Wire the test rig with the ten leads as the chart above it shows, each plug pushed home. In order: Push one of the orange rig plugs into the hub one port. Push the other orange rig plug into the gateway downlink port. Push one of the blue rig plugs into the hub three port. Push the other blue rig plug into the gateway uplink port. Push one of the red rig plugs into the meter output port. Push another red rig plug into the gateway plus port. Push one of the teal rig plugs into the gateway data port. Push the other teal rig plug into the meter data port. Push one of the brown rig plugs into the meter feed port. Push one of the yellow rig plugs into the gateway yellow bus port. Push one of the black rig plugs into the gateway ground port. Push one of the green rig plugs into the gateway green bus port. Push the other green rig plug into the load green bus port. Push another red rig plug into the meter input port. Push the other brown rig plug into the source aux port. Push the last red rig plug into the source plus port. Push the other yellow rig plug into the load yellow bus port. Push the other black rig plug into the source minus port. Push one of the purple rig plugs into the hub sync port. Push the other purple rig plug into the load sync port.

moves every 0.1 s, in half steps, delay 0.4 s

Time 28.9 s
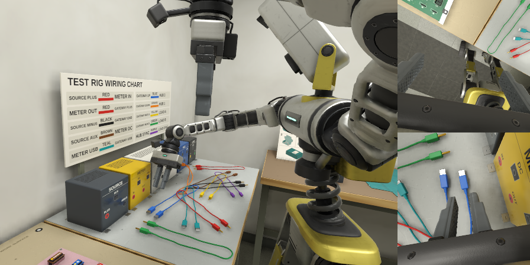C511 R468593446481586453408500538019e537537514 L503509348500600500505500600110e542481293

R494530484
R491546476
R487556472502500501500
R487554472
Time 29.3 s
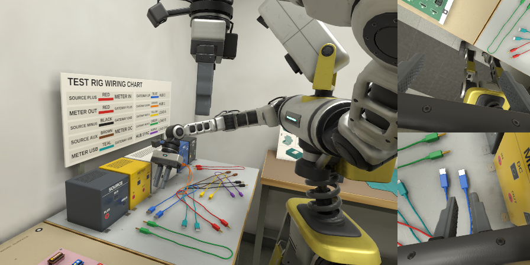C511 R468593446481586453408500538019e537537514 L503509348500600500505500600110e542481293

R489546475
R492534483500500500500
R496524489
R497514492
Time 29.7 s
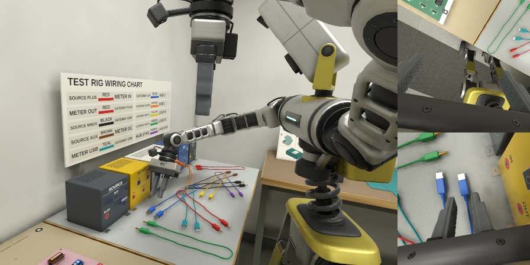C511 R466602441481587454408500538022e534542509 L503509348500600500505500600110e542481293

hold
hold
hold
R500500500500500500478
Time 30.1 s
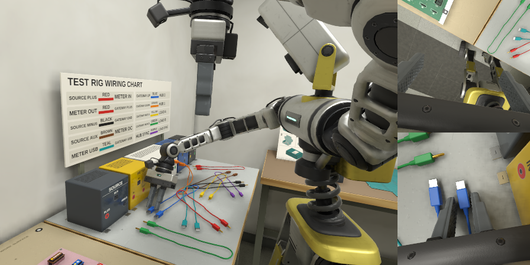C511 R465610437481587454407500538022e532546505 L503509348500600500505500600110e542481293

hold
hold
hold
R500486500
R500464500
